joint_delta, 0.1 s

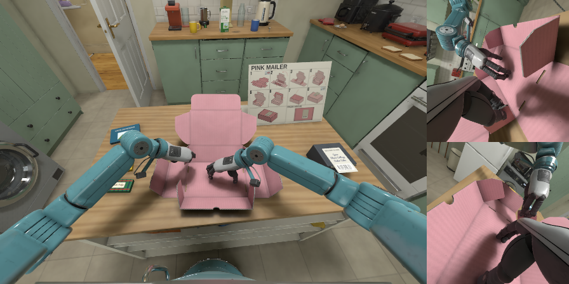R joints 48 28 -64 94 62 -58 -23, 440 -38 818, 0 -1 -100, 26 97 -1, 81, tips 15 -1 125, 21 94 125, 4 96 125. L joints 33 30 -37 102 56 -63 -61, 499 112 864, 44 0 -90, -1 100 0, 0, tips 14 -40 124, 21 -52 126, 5 -53 124. Torso joints 326. Base. Head 0 49. Camera 139 -1 1379, 66 0 -75, 0 -100 0

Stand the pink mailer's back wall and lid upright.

R503492495487496493502504t500501500i500500500m499507501 L465511494514494516499501t506466482i497525487m500508496 B500500500
